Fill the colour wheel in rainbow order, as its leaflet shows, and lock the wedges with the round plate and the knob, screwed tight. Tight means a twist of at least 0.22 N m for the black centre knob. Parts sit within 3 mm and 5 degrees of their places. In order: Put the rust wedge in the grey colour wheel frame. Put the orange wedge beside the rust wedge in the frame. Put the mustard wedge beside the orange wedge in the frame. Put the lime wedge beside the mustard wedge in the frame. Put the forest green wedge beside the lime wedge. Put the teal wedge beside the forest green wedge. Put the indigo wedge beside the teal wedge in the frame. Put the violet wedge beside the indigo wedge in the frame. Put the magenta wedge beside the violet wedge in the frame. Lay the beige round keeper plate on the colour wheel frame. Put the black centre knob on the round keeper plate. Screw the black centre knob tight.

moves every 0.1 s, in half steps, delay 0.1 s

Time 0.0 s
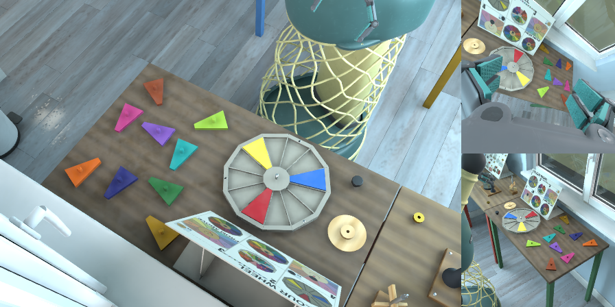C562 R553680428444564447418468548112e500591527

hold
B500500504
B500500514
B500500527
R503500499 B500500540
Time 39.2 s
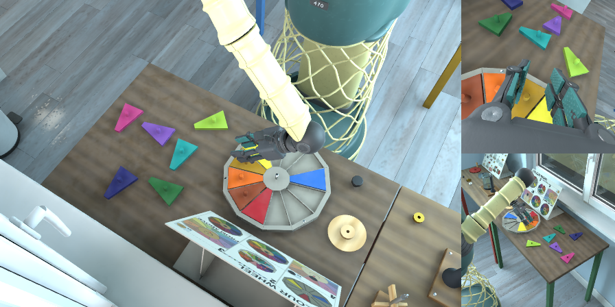C562 R497771402425564518524500597040e479648446

R451500575499468493500
R451502575500468494508e437466556
R448504578502466494500
R448506576502466494506
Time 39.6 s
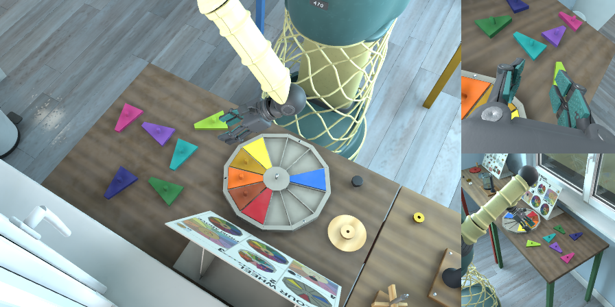C562 R487770418426567499499500600059e467637458

R451508568500470494500
R460510559500476494500
R471512542502482496500
R485514526503490499500
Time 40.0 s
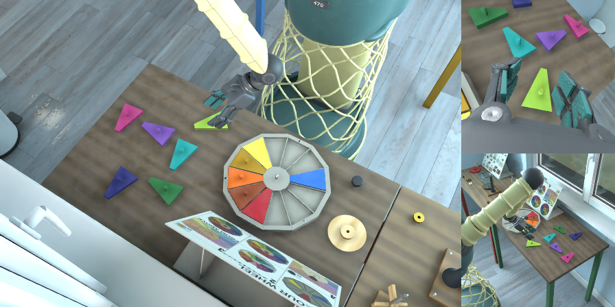C562 R476772433431570483476500597065e454633471

R495510511502496501500
R499502502500498500503
R500498500500500500503
R500500500
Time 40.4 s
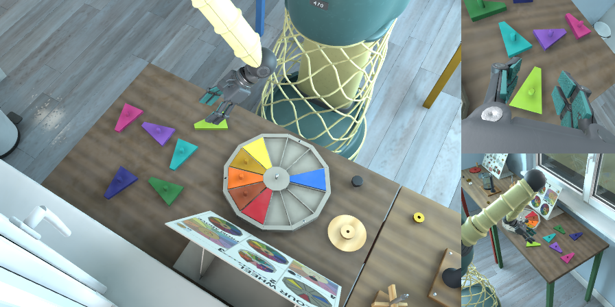C562 R474774437433571479470500596068e451633473

hold
hold
R500498500
R500498500
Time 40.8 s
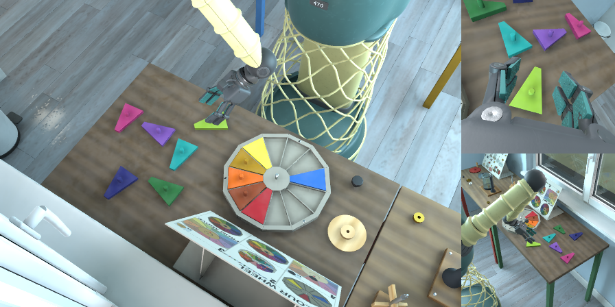C562 R474774437432571480471499596068e451633473

hold
hold
R500514500500500500478
R500528500500500500466
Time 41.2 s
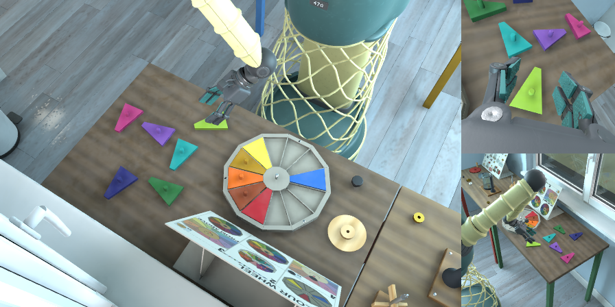C562 R474774437432571480471500596068e451633473

R500534500
R500534500500500500489
R500528500
R502520501
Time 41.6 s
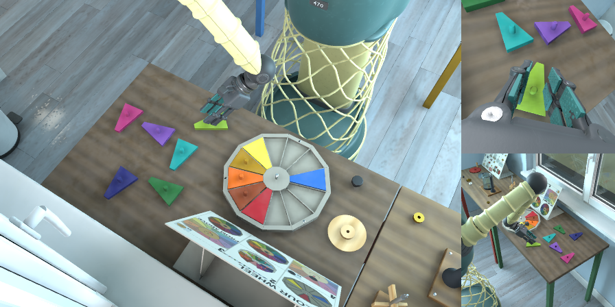C562 R474782437432571480471499596032e451640468

R502510501
R501504498
hold
R500500500500500500468
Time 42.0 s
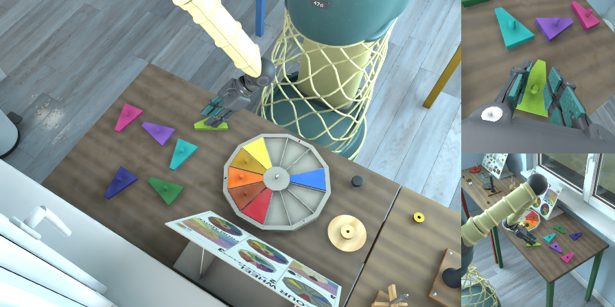C562 R474783437432571480471499596032e451642467

hold
hold
hold
hold
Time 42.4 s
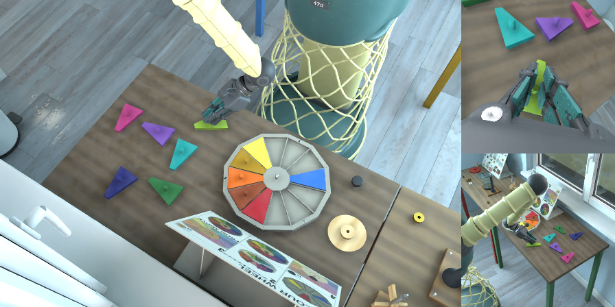C562 R474783437432571480471499596013e451642467

hold
R502488501
R502470501
R505446498500496500500
R514424493500490500500e511428541
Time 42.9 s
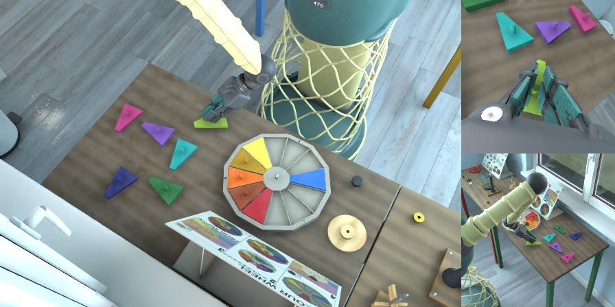C562 R474779437433571480471500596013e451639469

R526426485501482498500e519430538
R540450478503472499500e521452522
R546478474504466502500
R547492472502464501500
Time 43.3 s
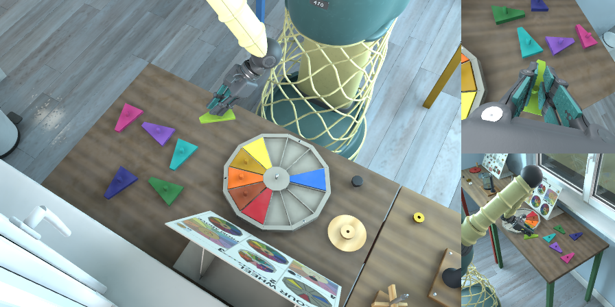C562 R482766432438572468452498588013e456625475

R550498474503462499500
R552500474503462499500
R550500474502462496500
R551500472502462496500
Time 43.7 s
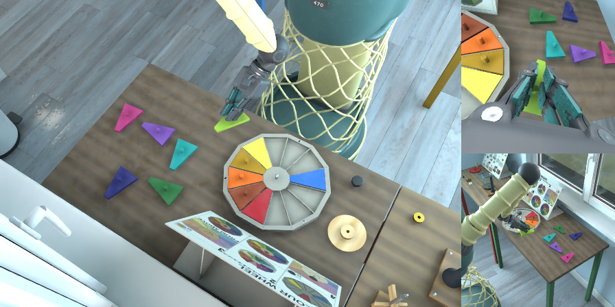C562 R492766427448572455432496573013e458624474

R550500474503462497500
R550500475503464497500e509494499
R550500474502464496500e506494500
R550500474502462496500e502496501
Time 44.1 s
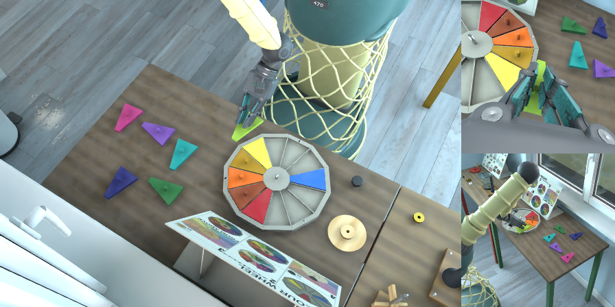C562 R504766421465575443413497549013e461623473

R550498474502462496500
R550498474502462496500
R550500475502464496500
R548502475503464497500
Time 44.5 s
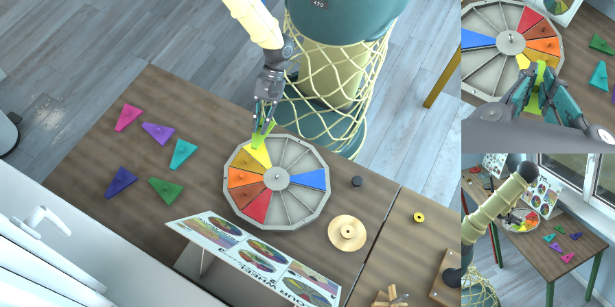C562 R515766415484576437403498522013e461623473

R545510476503466497500
R544524479502468494500e490524487
R531532483502476496500
R517534490501486498500
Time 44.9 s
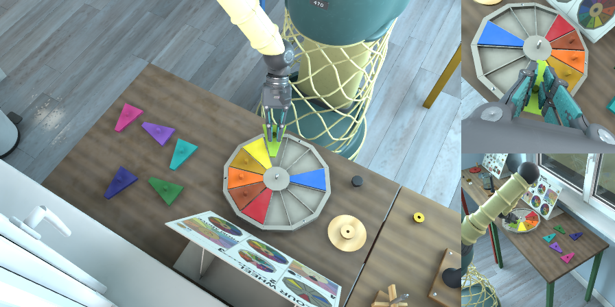C562 R523770411498578437400499502013e461625471

R508526497
hold
hold
hold
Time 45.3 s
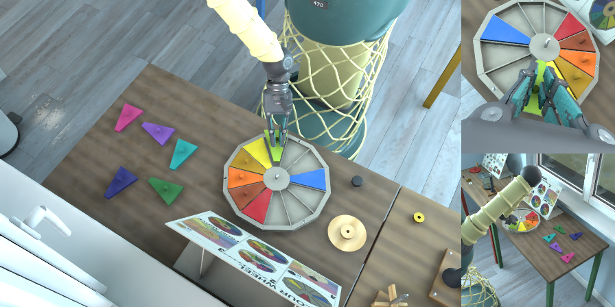C562 R525774410501578437400500497013e459631468

R500500500
R498506499
R498516499
R499522497
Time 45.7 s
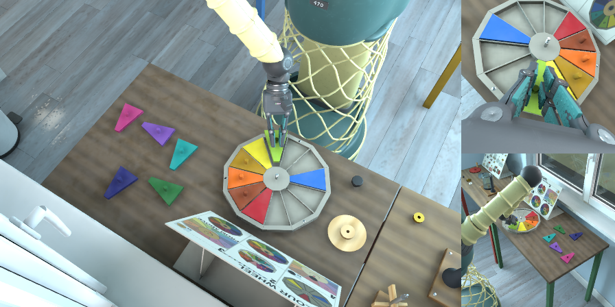C562 R525775410501578437400500498013e459631468

R501520498
R501514498
R500506496
R499502491
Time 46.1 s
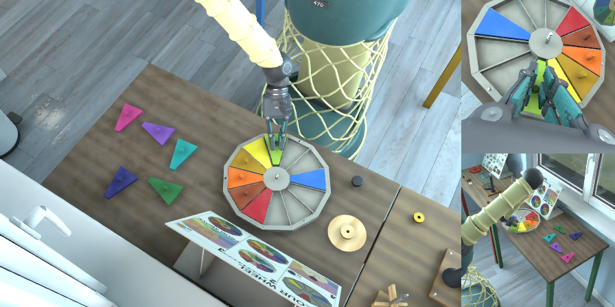C562 R524779410501578437400500498013e458636465

R500500489
R501502492496498500500
R501504498491498501500
R499506502487500499500
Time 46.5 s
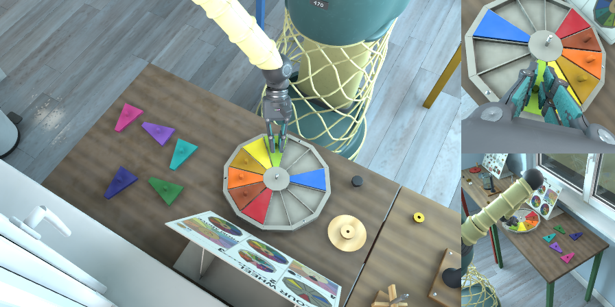C562 R525779408502577436400499497013e457637465

R499508502487502499500
R499506502491500501500
R500504500496500500500
hold
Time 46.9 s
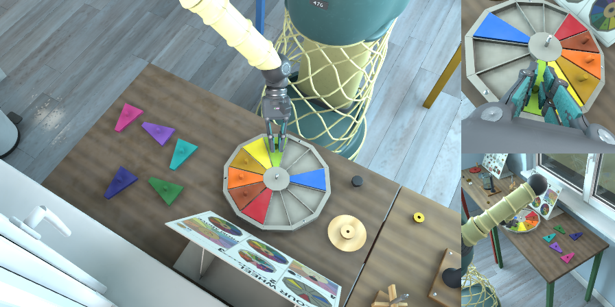C562 R525780409502572430400500497013e452644464

hold
R501502498500500500519
hold
hold
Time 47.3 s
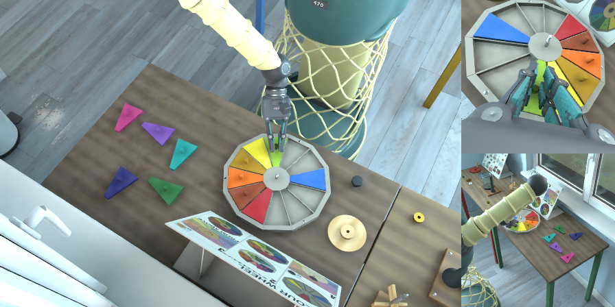C562 R525780408502571430400500497019e452644465

hold
R500490500
R500472500e512466512
R484456496499506502503e510450524
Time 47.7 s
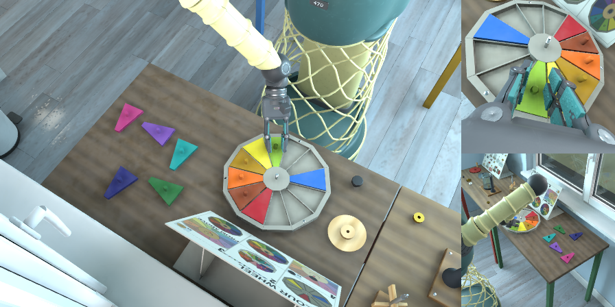C562 R524779408502571430400500497032e452644465

R459450485499514502500e500448537
R431458473498522499504e490458539
R411478464498530499500
R403494463497534501505
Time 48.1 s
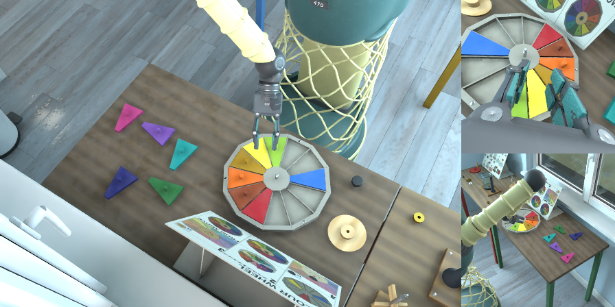C562 R514770404493571429400500509039e452634472

R401502462497534501500
R401504462497534501504e490504509
R399502462497534503500
R399502462498534504505
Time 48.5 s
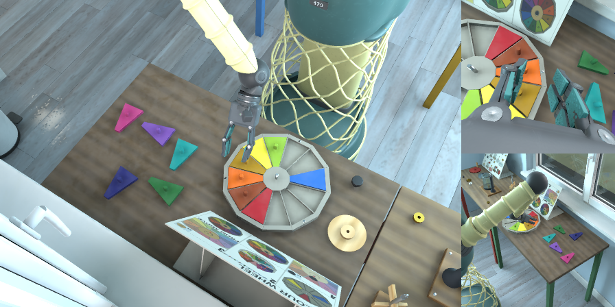C562 R492770396475569432406500534048e448634476

R401502462499536502500
R401504462497536501504e499508493
R401504462497534503500
R403504463498534504504
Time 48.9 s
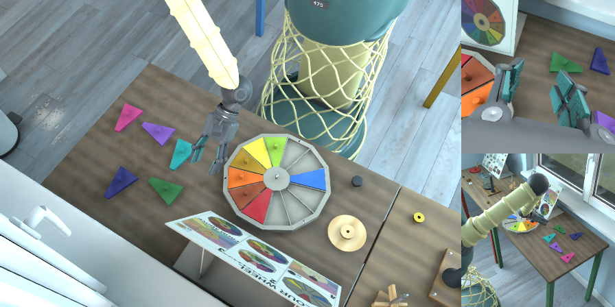C562 R467770386456568441420500560058e446636475

R403504463499534502500
R406506465499532502504e505518483
R414508468498530504500
R435510475498524504500
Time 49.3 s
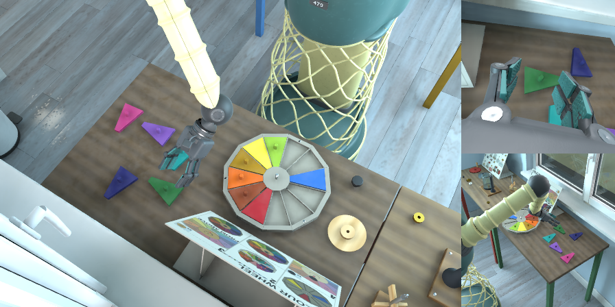C562 R447771378442566453437500577066e446640473

R459512485499516502500
R480510491499508502500
R493504497
hold
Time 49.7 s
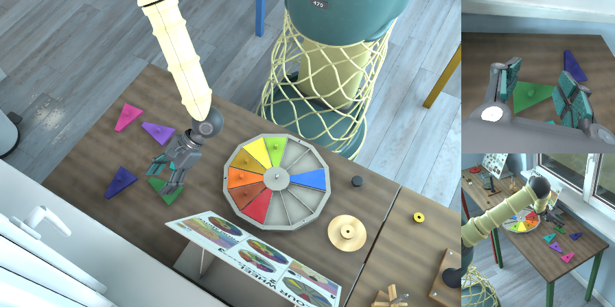C562 R440773376438566457443500582066e446643471

R500500500500500500500
R500500500
R500506500500500500480
R503520499
R501530498500500500471
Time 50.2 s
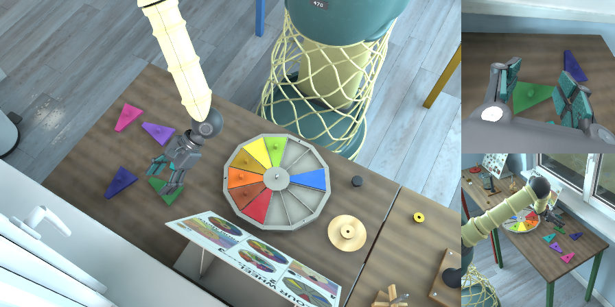C562 R440774376438566457443500582063e446644470

R500534500
R500532500500500500497
R502526501
R502514501
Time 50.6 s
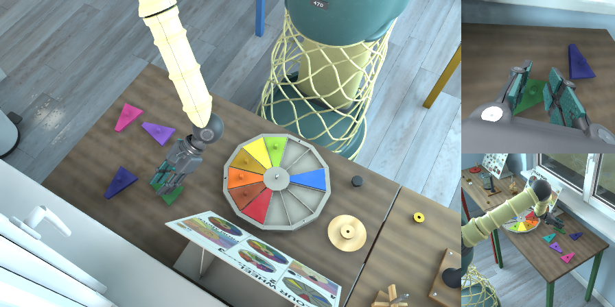C562 R440781376438566457443500582031e445649468

hold
hold
R500500500500500500469
hold
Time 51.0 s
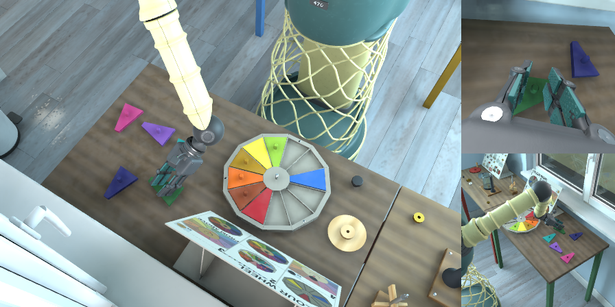C562 R440783376438566457443500582032e445651467

hold
hold
R502496501
R502480501
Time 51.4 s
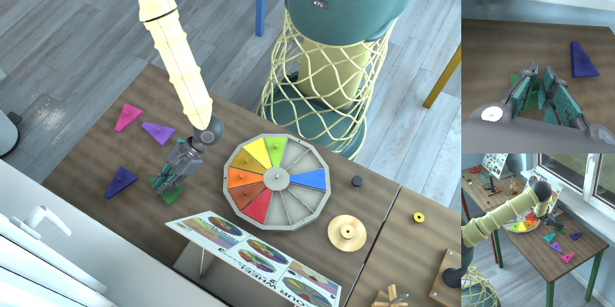C562 R440783376438566457443500582013e445651467

R503462499e509468510
R510438502500496500500e510448522
R524424506502488501500
R547436513503478499500
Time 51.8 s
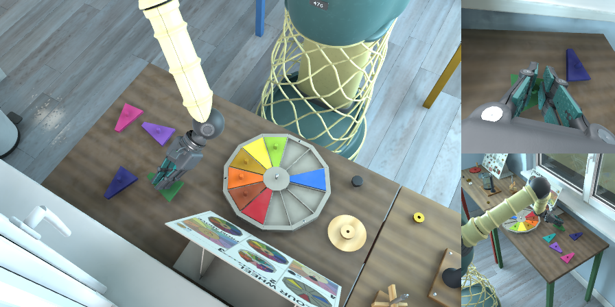C562 R442773376439566455441500581013e446644470

R563462520501470498500
R571482522501466498500
R576494521501464498500
R576498521501464498500
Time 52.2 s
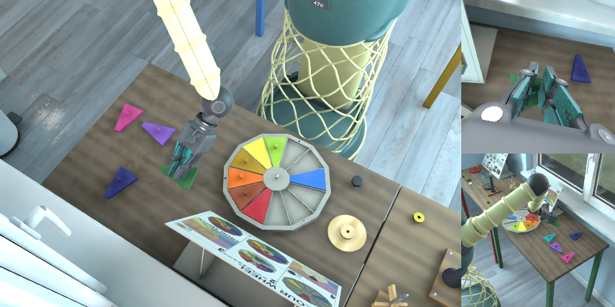C562 R456766381451567444424499565013e445635477

R576500521501464498500e491490516
R575500523502464496500
R575500523502464496500
R575500523501464498500
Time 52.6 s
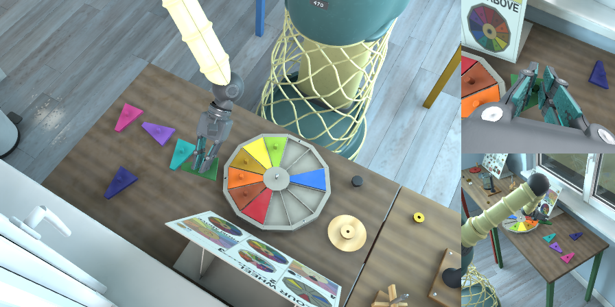C562 R472765386469568434410500543013e443633481

R576500521501464498500
R576500521502464496500
R575500523502464496500e489504511
R575502523502464496500e491506507
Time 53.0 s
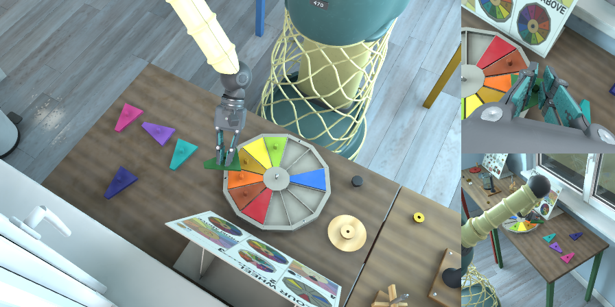C562 R489765391488569429402501517013e441633484

R576500521500464496500e489510506
R576500521500464496500e487512505
R575500523502464496500
R577502524502464496500
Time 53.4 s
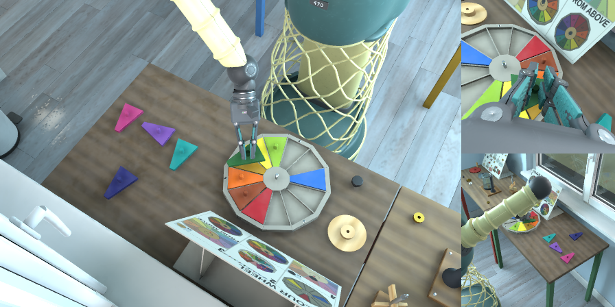C562 R507765397511570429401503488013e439634485

R577500524500464496500
R576500521500464496500
R575500523502464496500
R575504523502464494500
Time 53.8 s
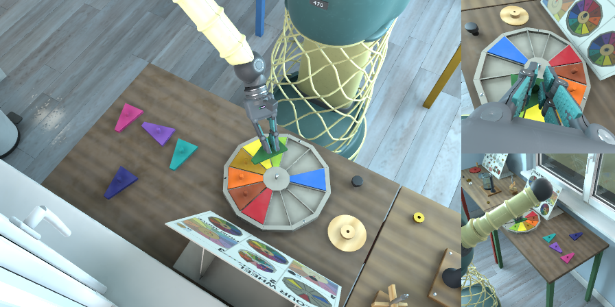C562 R521766401528570434406505465013e438637484

R573508522500466494500
R564520518500468496500
R554530516500474496500
R535534510499484497500
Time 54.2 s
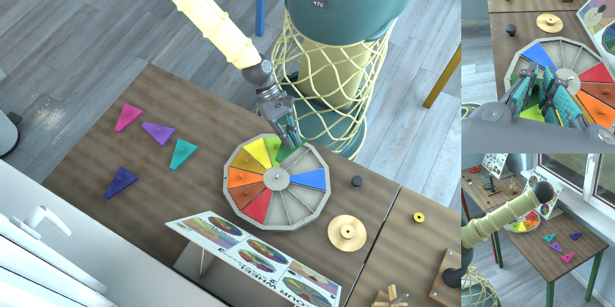C562 R536769406545569444418508444013e437642481

R516530504501492498500
R504516502
R500504500500500500500
hold
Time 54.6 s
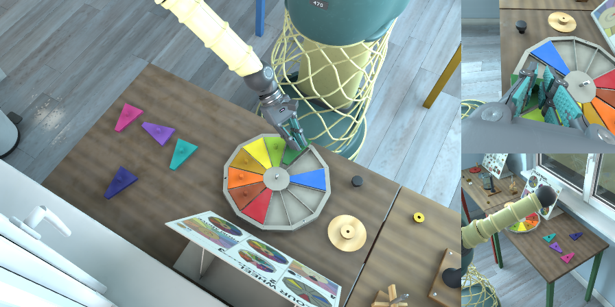C562 R539773407549568446421509439013e435650477

hold
R500510500e505504493
R500520500
R501522498
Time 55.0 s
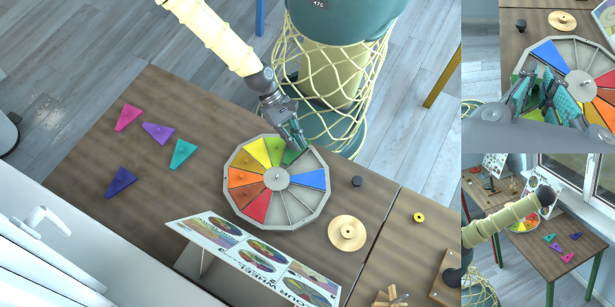C562 R539775407549569446421509439013e436650477

R499518497
R497510497
R496504494
R495500491
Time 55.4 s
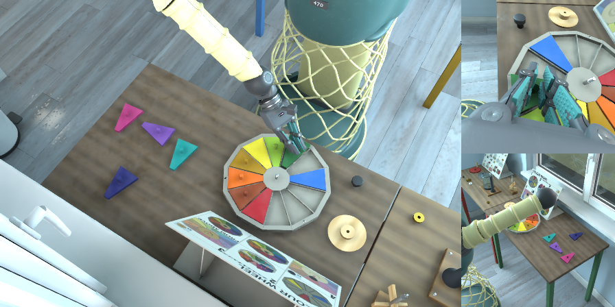C562 R539778406549568446421509439013e435654475

R495500491499500502500
R498504495494500504500
R500506500491500507500
R501508503489500506500
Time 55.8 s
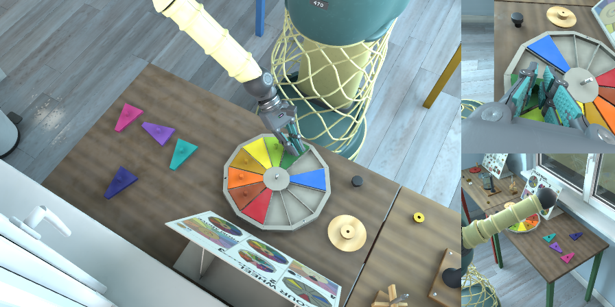C562 R538779405548568444421506439013e435655475

R502508501490500504500
R502506501494500504500
hold
hold
